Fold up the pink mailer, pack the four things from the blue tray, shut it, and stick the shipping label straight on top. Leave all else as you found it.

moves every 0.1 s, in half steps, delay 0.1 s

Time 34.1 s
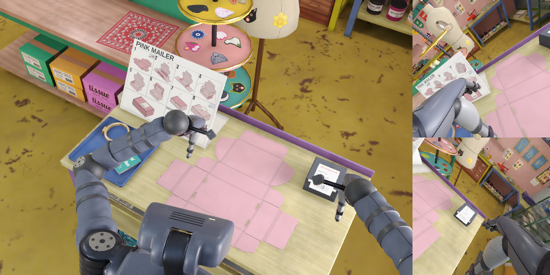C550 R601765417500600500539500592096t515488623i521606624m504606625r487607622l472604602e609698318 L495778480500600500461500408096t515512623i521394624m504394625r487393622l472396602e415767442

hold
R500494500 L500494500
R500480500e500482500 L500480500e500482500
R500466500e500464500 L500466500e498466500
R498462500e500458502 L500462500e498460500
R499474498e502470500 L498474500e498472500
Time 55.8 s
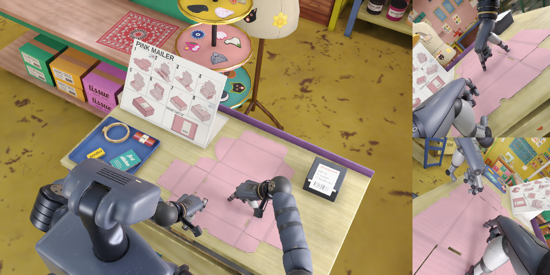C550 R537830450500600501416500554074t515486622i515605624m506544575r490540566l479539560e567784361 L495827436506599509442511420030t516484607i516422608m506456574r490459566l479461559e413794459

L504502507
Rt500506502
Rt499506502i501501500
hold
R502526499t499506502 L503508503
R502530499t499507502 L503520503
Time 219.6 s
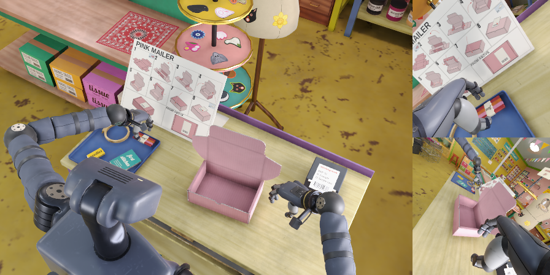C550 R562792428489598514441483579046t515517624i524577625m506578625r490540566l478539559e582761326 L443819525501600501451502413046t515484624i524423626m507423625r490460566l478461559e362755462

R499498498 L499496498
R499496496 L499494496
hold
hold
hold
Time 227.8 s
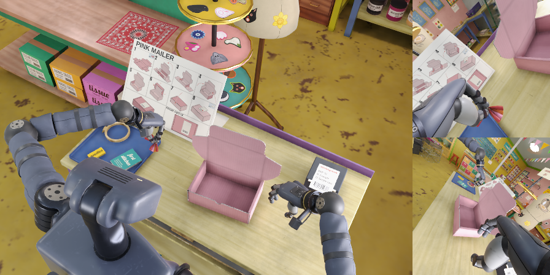C550 R562791428489599514441483579046t515517624i524577625m506578625r490540566l478539559e582761326 L459804504500600500419500442000t514467625i524454624m507452626r490457556l478458551e364753463

L543494443499536498500
L543494443499538498500
L541494442500538500500e527498515
L543494443500538500500
L545494443500536500500
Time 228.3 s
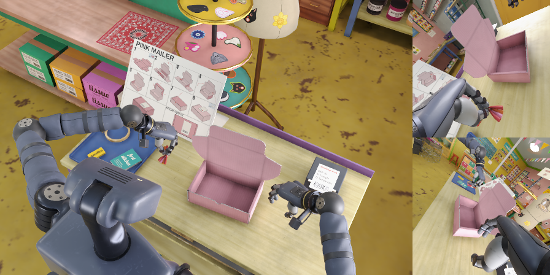C550 R562791428489599514441483579046t515517624i524577625m506578625r490540566l478539559e582761326 L471802488500600500403500474000t514467625i524454624m507452626r490457556l478458551e369753466

L548496448498536500500
L553496453498538500500
L568498457500538500500
L586500460500536500500
L597506464500536500500
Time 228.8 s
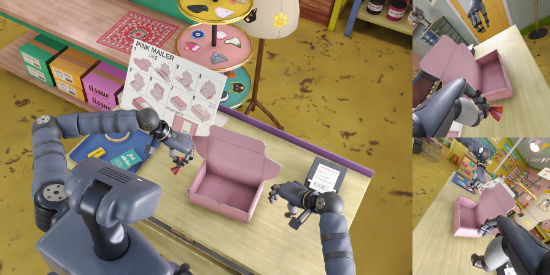C550 R561791428489599514441483579046t515517624i524577625m506578625r490540566l478539559e582761326 L488801473500600500401500513000t514467625i524454624m507452626r490457556l478458551e388757473

L596514472500536500500e605512516
L579536480500528500500
L559560486500520498500
L531586491
L509596496
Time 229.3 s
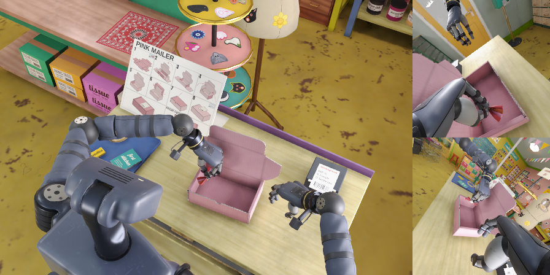C550 R562792427489598514441483579046t515517624i524577625m506578625r490540566l478539559e582761326 L508809467500600500407500537000t514467625i524454624m507452626r490457556l478458551e408762475

L500578500
L500550500
L500530500
L498520500
L498510500
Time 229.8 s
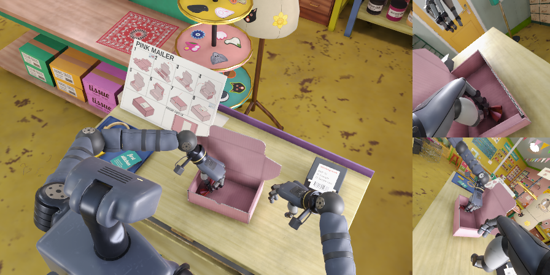C550 R562791428489598514441483579046t515517624i524577625m506578625r490540566l478539559e582761326 L510827467500600500407500538000t514467625i524454624m507452626r490457556l478458551e410771472

hold
hold
Li498504498
Lt502492497i499498500m499500498r500500502l500501501
L498504500t501501499i501487502m500488500r500501504l501502505
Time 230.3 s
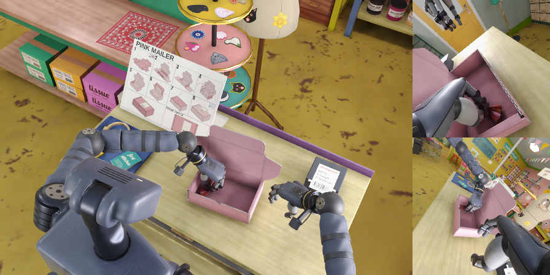C550 R562791427489598514441483579046t515517624i524577625m506578625r490540566l478539559e582761326 L510827467500600500407500538000t514467625i524454624m507452626r490457556l478458551e410771472

L498502500t501508500i501481502m499484499r500501506l500501506
Lt501510500i500481500m500481500r500501504l501502507
L500494500t501509500i498484498m499485499
L502476499t500504500i499493499m500494500r500500502e502482507
L504454499t500501500i500498500r500500502l500500501
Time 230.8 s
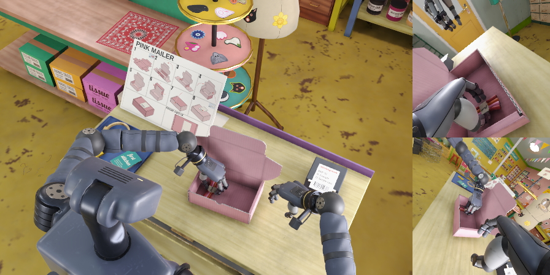C550 R562791428489598514441483579046t515517624i524577625m506578625r490540566l478539559e582761326 L510827467500600500407500538032t515476624i523430625m506429625r490459562l479461559e410771472

L504426499t500499500i500502501m500502501r500500502
L500404500r500500502
L479404503500494500500i500501500
L452422511500484500500r500501501
L425450519500474502500r500501501e421468501
